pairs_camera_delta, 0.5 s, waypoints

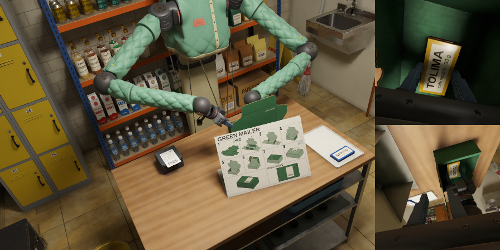R 207 -10 1648, 68 37 63, -35 -58 73, 37. L 373 23 1854, 15 77 62, 34 55 -76, 55. Base. Camera 2058, -15 -77 -62

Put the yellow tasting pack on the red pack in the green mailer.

R: position x=+1 y=+0 z=+0 rotation rx=+0.0 ry=+0.4 rz=+0.3 | L: position x=+0 y=+0 z=+0 rotation rx=+0.1 ry=+0.0 rz=+0.0 grip=+17 | base forward=+0 left=+0 turn_left=+0.0
